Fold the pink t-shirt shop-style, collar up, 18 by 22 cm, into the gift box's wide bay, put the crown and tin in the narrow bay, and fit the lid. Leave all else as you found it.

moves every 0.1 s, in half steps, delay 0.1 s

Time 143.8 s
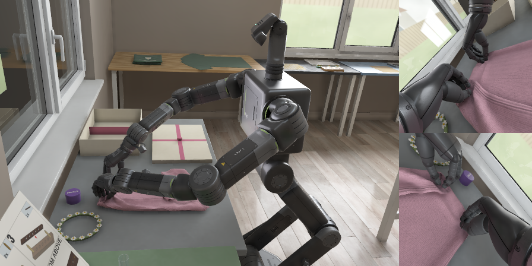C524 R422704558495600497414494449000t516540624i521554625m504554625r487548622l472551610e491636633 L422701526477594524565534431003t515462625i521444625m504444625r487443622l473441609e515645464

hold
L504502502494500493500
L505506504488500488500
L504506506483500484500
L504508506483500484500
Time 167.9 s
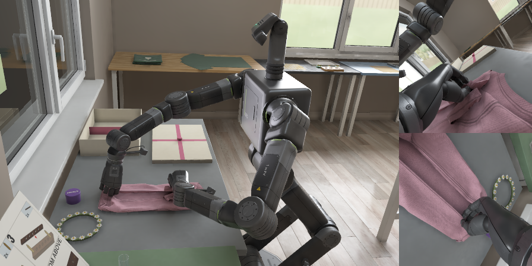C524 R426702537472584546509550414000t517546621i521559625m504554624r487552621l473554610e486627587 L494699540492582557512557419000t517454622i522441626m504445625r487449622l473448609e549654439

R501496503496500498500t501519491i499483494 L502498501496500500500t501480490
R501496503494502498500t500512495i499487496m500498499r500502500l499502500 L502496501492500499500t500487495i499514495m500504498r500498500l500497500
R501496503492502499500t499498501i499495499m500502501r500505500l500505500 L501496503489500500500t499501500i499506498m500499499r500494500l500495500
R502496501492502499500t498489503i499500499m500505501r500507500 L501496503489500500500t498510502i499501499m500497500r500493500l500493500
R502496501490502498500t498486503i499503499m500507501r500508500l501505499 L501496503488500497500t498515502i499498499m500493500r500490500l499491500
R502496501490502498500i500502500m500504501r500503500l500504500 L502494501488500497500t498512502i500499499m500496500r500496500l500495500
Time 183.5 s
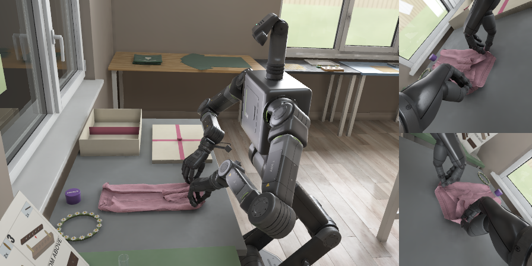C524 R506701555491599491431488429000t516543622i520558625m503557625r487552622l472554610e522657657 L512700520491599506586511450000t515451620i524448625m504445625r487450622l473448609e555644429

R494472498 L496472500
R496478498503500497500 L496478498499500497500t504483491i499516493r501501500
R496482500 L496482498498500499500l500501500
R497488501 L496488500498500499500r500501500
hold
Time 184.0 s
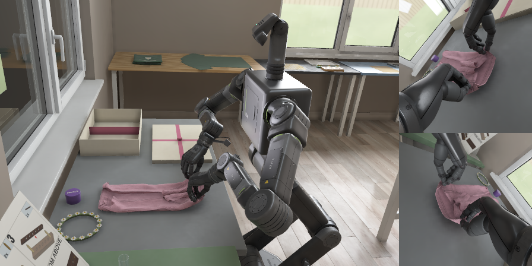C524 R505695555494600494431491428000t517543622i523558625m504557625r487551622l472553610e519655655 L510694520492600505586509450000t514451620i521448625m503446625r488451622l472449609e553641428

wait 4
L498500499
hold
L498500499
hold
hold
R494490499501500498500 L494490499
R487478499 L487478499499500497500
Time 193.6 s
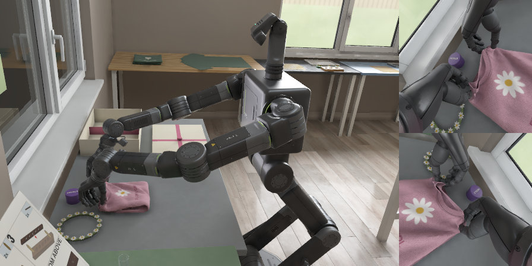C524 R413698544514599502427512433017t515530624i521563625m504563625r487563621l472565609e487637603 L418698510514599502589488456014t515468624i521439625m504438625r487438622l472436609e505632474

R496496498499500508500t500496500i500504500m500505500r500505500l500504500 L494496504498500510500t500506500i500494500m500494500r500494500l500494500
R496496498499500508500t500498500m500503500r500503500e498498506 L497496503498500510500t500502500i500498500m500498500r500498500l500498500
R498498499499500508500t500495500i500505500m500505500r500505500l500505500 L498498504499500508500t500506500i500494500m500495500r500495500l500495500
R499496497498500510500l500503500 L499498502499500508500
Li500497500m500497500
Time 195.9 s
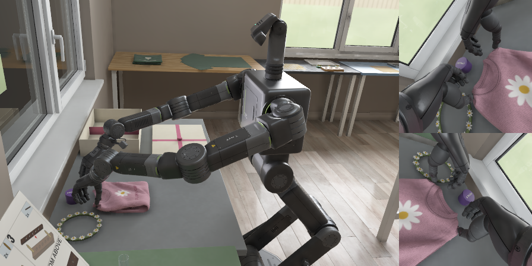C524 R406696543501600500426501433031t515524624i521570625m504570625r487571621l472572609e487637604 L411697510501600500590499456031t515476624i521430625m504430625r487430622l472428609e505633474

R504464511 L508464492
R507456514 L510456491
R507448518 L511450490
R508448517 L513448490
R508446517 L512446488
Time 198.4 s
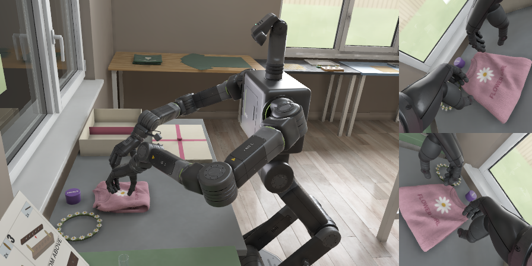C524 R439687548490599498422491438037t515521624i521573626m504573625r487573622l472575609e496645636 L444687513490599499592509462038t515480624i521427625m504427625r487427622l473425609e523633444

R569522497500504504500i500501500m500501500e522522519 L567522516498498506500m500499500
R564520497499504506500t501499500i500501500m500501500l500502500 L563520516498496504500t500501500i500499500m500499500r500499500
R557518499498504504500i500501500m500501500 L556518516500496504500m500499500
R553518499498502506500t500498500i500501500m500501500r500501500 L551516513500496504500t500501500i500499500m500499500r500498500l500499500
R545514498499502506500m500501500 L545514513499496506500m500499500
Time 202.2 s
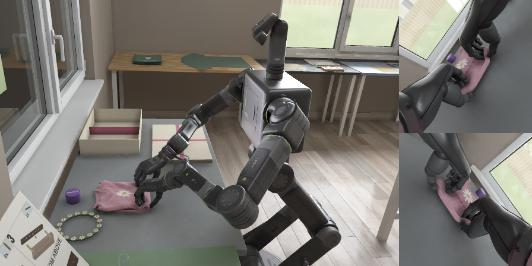C524 R457704546473596496423476441006t516542621i521561624m504565624r487563622l473565609e509659639 L462704518473596496591524466019t515468623i521435625m504434624r487436622l472434609e535649443

R499500497498500510500t501513494i500490497m501495499r500497500l500497500 L497498503498500510500t502479491m500507498
R499500497500500511500t501514494i499489497 L498500504498500510500t502486494i500512496r500502500l500502500
R499500497500500511500t501515493i499488496m500495499 L497498501498500510500t502486494m500505499r500502500l500502500
R499498497498500510500t502517493i499487496r501498500l500498500 L497498501498500510500t502485494i500513496l500502500
Rt502516493m500495498r501497500 L499498502499500506500m501506499r501502500l500502500
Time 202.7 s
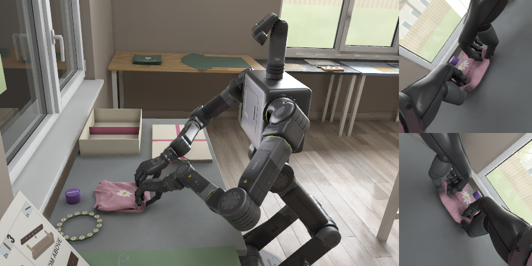C524 R456704545464593495425468442003t516544620i520561624m504562624r487561622l473562609e511661639 L460703518465593494588531465004t516458620i521439624m504438624r487439622l472438609e537652444

Rt502515494l500498500 Lt502484493i499514496m501506498r501503500l500502500
Rt501514494i500487496m500495499l500498500 Lm501507498l500502500
Rt501516493i500486496r500498499 Lt502483493m500507498l500502500
Rt502518492i500485495m500494498 Lt502482492i499515495r500502499l500502500
Rt502519491i499485494r500497500l500499500 Lm500507498r500502499
Rt502520491i499484494m501493498l500499500 Lt502481491r500503500l500501500
Li499516494m500508497l500501500
Rl500499500 Lt502480491
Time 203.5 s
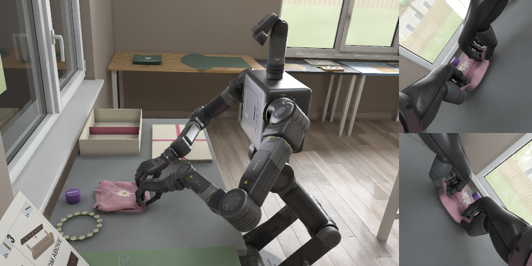C524 R456703545463593494426467442002t517544622i521561625m504560625r488557622l472558609e512662639 L460703519463593494588533465003t516458621i521439625m504440625r488443622l472442609e538653444

Rt502521490i500483494m500493497r500498499l500499500 Lr500502499l500501500
hold
Rr500498499l500499500 Li499516494r500502499l500501500
R500500500i498482493r500498500l500499500
hold
Lm501508497
Lt502479490
Rr500498499 Li500517494
hold
hold
Lr500502500l500501500
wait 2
R499494502 L498494499r500502499
R499486502 L498488499
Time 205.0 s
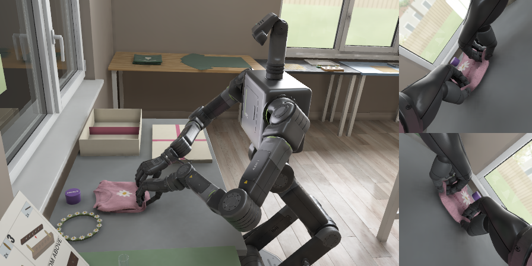C524 R456703545463593494426467442001t517544622i521561626m504559625r487555622l472556609e512662639 L460703519463593494588533465003t516458622i520440625m504441625r487444622l472444609e538653444

R497478501 L496478498
R497472501 L498472499
R497468501 L498468499e489482491
R497464501 L498464499
R494460499 L494460498
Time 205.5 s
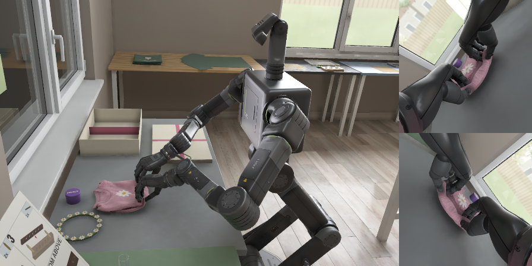C524 R455698545463593494426467442001t517544622i521561626m504559625r487555622l472556609e511660639 L459698518463593494588533465003t516458622i520440625m504441625r487445622l472444609e537650443

R491456500e480478500 L490456498
R485450500e477474499 L486450496
R481444498m501493497e473472497 L480444496
R477438497 L477438497
R476436496 L474436495
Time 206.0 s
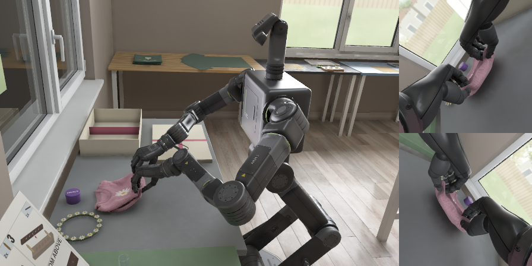C524 R451687545463593494426467442001t517544622i521561626m504559625r487555622l472556609e506655640 L456686517463593494588533465003t516458622i520440625m504441625r487445622l472444609e533645442

R475436498m500493497 L474436495
R477440499 L476442496
R479448498 L479448498e481468498
R482456496 L482456496
R487470499 L488470497
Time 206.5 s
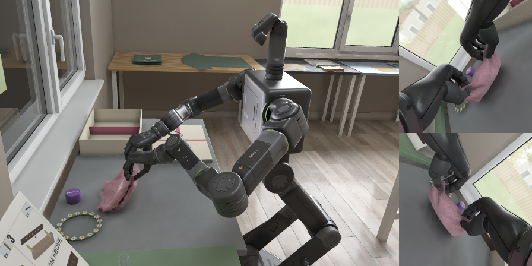C524 R445673544463593494426467442001t517544622i521561626m504559625r487555622l472556609e500649638 L450673516463593495588533465003t516458622i520440625m504441625r487445622l472444609e528637441

hold
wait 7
L502496501
hold
R502494501 L500494500
R496480500 L496482500
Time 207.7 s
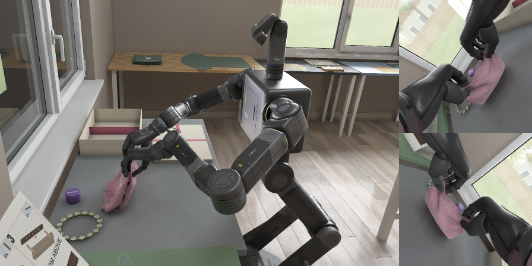C524 R444670544463593494426467442001t517544622i521561626m504559625r487555622l472556609e499647637 L448670516463593494588533465003t516458622i520440625m504441625r487445622l472444609e527635441

R490464498 L489466500
R486452498 L486452498
R484446497e477468492 L484444497
R481436498 L481436498
R479432498 L479432498
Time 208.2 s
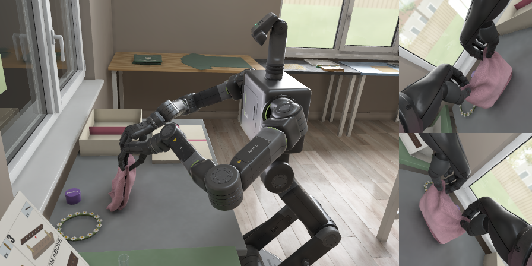C524 R441662544463593494426467442001t517544622i521561626m504559625r487555622l472556609e495643636 L446662516463593495588533465003t516458622i520440625m504441625r487445622l472444609e524631441

R477428497 L477428497e481458503
R476426496 L476426496e481456503
R476424496 L476426496e480456506
R477426497 L477426497
R479428498 L477428497
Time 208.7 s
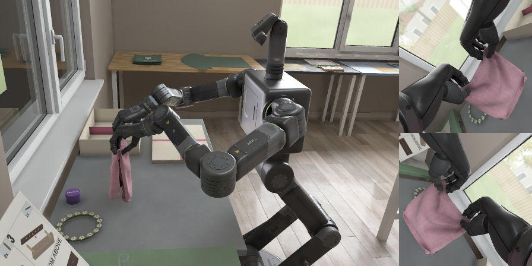C524 R435645543463593494426467442001t517544622i521561626m504559625r487555622l472556609e490633633 L439646515463593494588533465003t516458622i520440625m504441625r487445622l472444609e520621442

R479432498 L479432498
R481436498 L481438498
R484444497 L483442499
R486452498 L486452498
R489462500 L490462498
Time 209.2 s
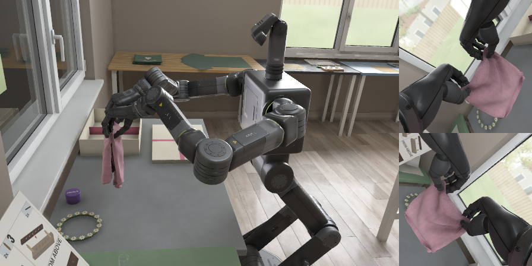C524 R430630542463593494426467442001t517544622i521561626m504559625r487555622l472556609e486624629 L434630514463593495588533465003t516458622i520440625m504441625r487445622l472444609e516613445

R496478500 L496478500
R500490500
L502498501
hold
hold
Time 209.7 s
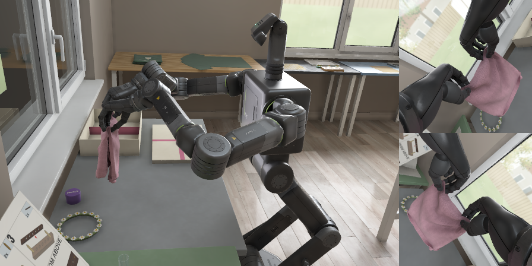C524 R428625542463593494426467442001t517544622i521561626m504559625r487555622l472556609e485622628 L432625514463593495588533465003t516458622i520440625m504441625r487445622l472444609e515611446

hold
hold
hold
hold
hold
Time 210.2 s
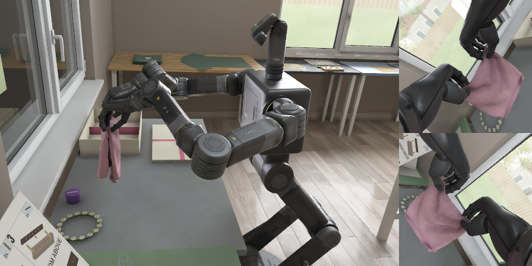C524 R428625542463593494426467442001t517544622i521561626m504559625r487555622l472556609e485622628 L432625514463593495588533465003t516458622i520440625m504441625r487445622l472444609e515611446

hold
hold
hold
hold
hold
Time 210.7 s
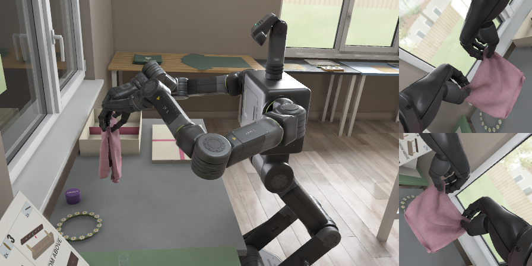C524 R428625542463593494426467442001t517544622i521561626m504559625r487555622l472556609e485622628 L432625514463593495588533465003t516458622i520440625m504441625r487445622l472444609e515611446

hold
hold
hold
hold
hold
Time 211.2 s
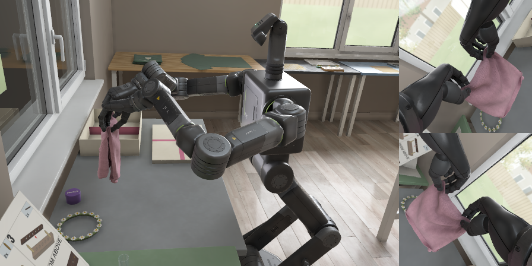C524 R428625542463593494426467442001t517544622i521561626m504559625r487555622l472556609e485622628 L432625514463593495588533465003t516458622i520440625m504441625r487445622l472444609e515611446

hold
hold
B500496500
B500490500
B500481499
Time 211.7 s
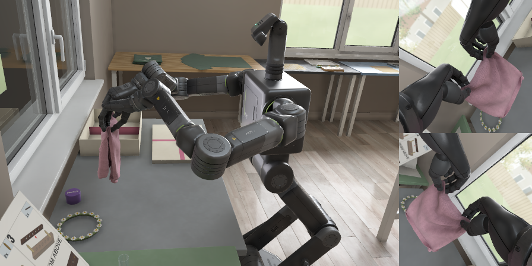C524 R428625543463593495426467442001t517544622i521561626m504559625r487555622l472556609e484622629 L432625515463593495588533465003t516458622i520440625m504441625r487445622l472444609e514611447

B500472498
B500464498
B500457498
B501451498
B501445498
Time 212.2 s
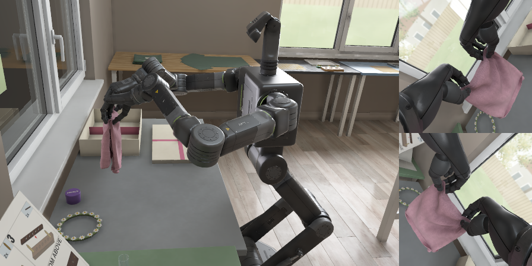C524 R425625561463593495425467442001t517544622i521561626m504559625r487555622l472556609e483622644 L429625533463593495588533465003t516458622i520440625m504441625r487445622l472444609e512611462

B500441498
B500437497
B500433497
B500431497
B500431497
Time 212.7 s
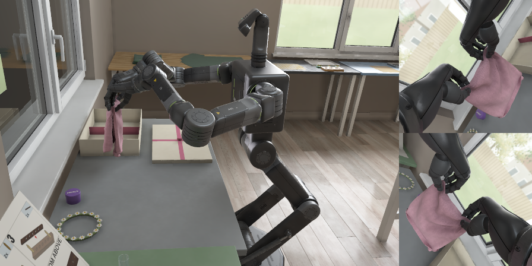C524 R421625595463593495425467443001t517544622i521561626m504559625r487555622l472556609e479622676 L425625566463593495587533464003t516458622i520440625m504441625r487445622l472444609e506611494

B500431497
B500432497
B500434497
B501438497
B501441497
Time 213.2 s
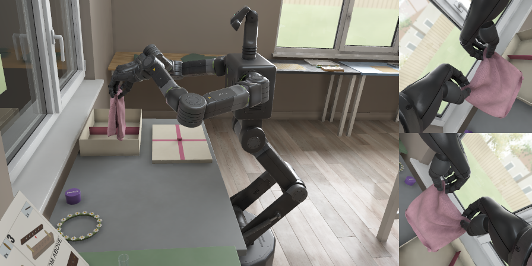C524 R416625632463593495424467444001t517544622i521561626m504559625r487555622l472556609e475622713 L419625604463593495587533463003t516458622i520440625m504441625r487445622l472444609e501611530

B500446497
B500453498
B500459498
B500467499
B500475499
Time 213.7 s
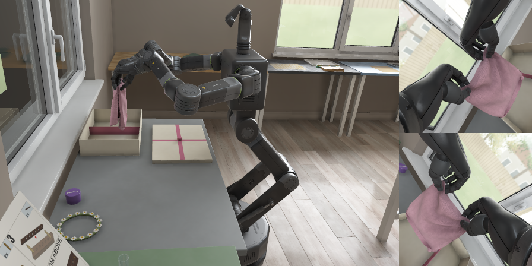C524 R413625659463593495424467445001t517544622i521561626m504559625r487555622l472556609e472622740 L416625631463593496587533462003t516458622i520440625m504441625r487445622l472444609e496611557

B500483499
B500491499
hold
hold
hold
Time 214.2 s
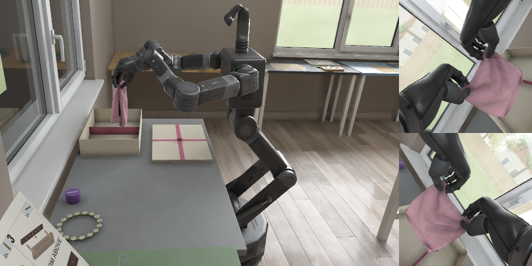C524 R412625665463593495424467445001t517544622i521561626m504559625r487555622l472556609e472622748 L415625637463593496587533462003t516458622i520440625m504441625r487445622l472444609e495611566

hold
hold
hold
hold
hold
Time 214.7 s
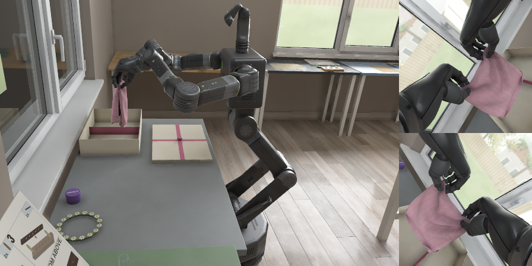C524 R412625665463593496424467445001t517544622i521561626m504559625r487555622l472556609e472622749 L415625637463593496587533462003t516458622i520440625m504441625r487445622l472444609e495611566

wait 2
R492502499 L490502498
R478506495 L478506495
R466510492 L468510493
R460510491 L461510490
R456510490 L457512488
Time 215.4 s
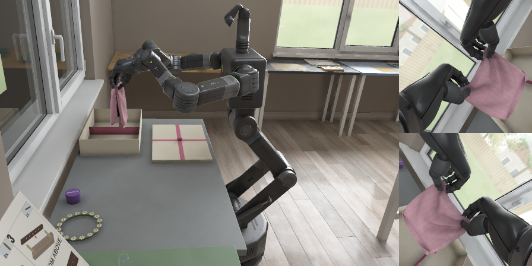C524 R408627664463593496424467445001t517544622i521561626m504559625r487555622l472556609e471622747 L412627636463593496587533462003t516458622i520440625m504441625r487445622l472444609e494612567

R455512489 L455512489
R453514488 L453514488
R453516488 L453514488499498502500
R454516491499498502500 L454516491
R458518491 L458518491
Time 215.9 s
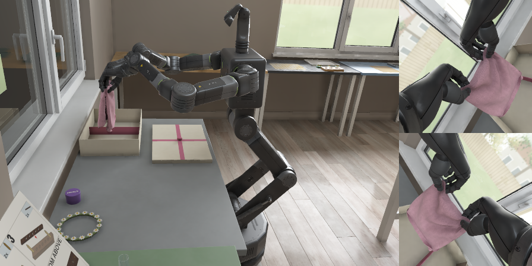C524 R396630661463593496423467445001t517544622i521561626m504559625r487555622l472556609e470622741 L400630633463593496587533462003t516458622i520440625m504441625r487445622l472444609e492613571

R464518493 L464518493
R470520494 L470518494
R475524498500500500500 L476522496
R481528498 L479528498
R484534497501500498500 L481534498501500498500e494508515
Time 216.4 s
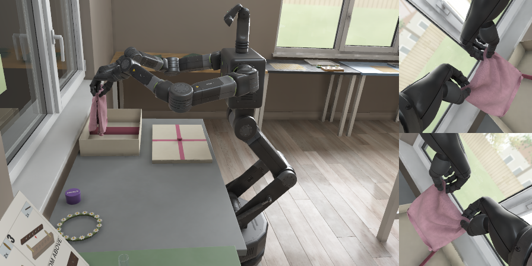C524 R387636660463593495424467444001t517544622i521561626m504559625r487555622l472556609e469623735 L391636631463593495587533463003t516458622i520440625m504441625r487445622l472444609e489615576

R483538499 L483538499e494508515
R483542499 L486540498
R486544498500500500500 L487544499501498498500
R489542500501500498500 L487542499
R491538500 L489538500501500498500
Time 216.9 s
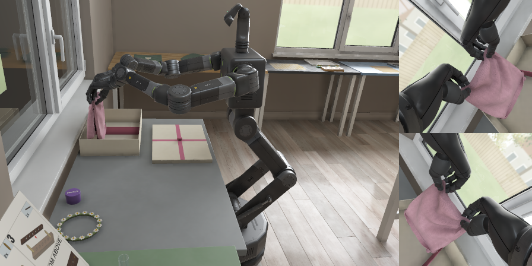C524 R382646659464593496424468444001t517544622i521561626m504559625r487555622l472556609e470626732 L386646631465593496587532463003t516458622i520440625m504441625r487445622l472444609e488618579

R491532500 L492532499
R494526499501500498500 L494526499
R498512499 L497514501
L502504501500500500500
hold
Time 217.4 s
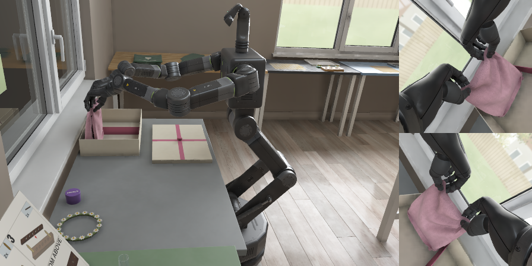C524 R380654659466594496423470443001t517544622i521561626m504559625r487555622l472556609e470628729 L383654630465594496588531463003t516458622i520440625m504441625r487445622l472444609e488622581

L502496501
hold
hold
hold
R502498501
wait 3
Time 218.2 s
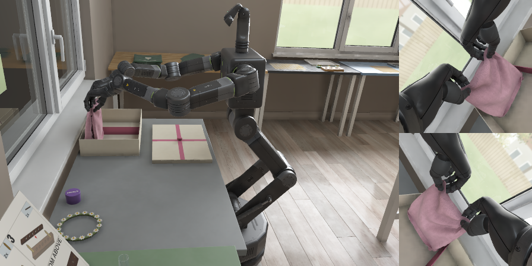C524 R380654659466594496423470443001t517544622i521561626m504559625r487555622l472556609e470628729 L383654631466594496588531463003t516458622i520440625m504441625r487445622l472444609e488622581

hold
R500504500 L500504500
R497510501 L500510500
R497516501 L498518499
R500516500 L500518500
R504516500 L504518502499500497500
R510514502498500499500e500504504 L510514502
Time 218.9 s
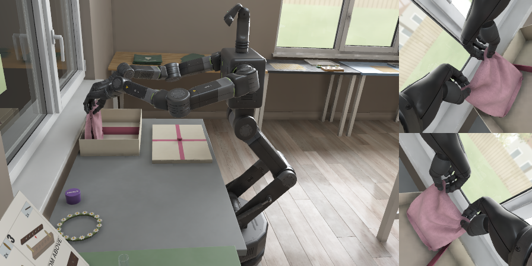C524 R379658659466594496423470443001t517544622i521561626m504559625r487555622l472556609e471630728 L383658630466594496588530463003t516458622i520440625m504441625r487445622l472444609e488623582

R518514504499500497500 L518512504
R526512505 L527512503501500498500
R533514505502500496500 L533514505
R537514505 L535514504502500496500
R535514504 L535514504
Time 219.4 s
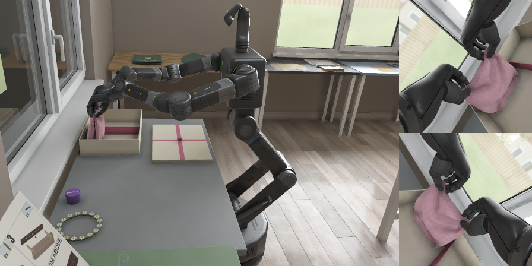C524 R384661659468595496423471443001t517544622i521561626m504559625r487555622l472556609e472632732 L387661631468595496588529463003t516458622i520440625m504441625r487445622l472444609e489626580

R534516506500500496500 L535514504500500496500
R533516505500500496500 L534518506500500496500
R533520505501500494500 L533520505501500494500e508504486
R533524505501500492500 L533522505501500492500m500508497
R533524504501500492500 L533524504501500492500
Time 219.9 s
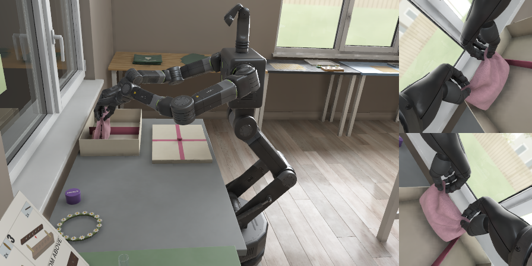C524 R392666660471596496422474443001t517544622i521561626m504559625r487555622l472556609e474636737 L395666632471596497589526463003t516458622i520440625m504441625r487445622l472444609e493628576

R533524504501500492500 L533524504501500492500t502478490i500517494
R531522505501500492500 L533524505501500492500
R526518505501500492500 L526518505501500492500r500502500
R523516503501500492500 L521514502501500494500t502477489i499517493m501509496l501501500
L513508501500500496500
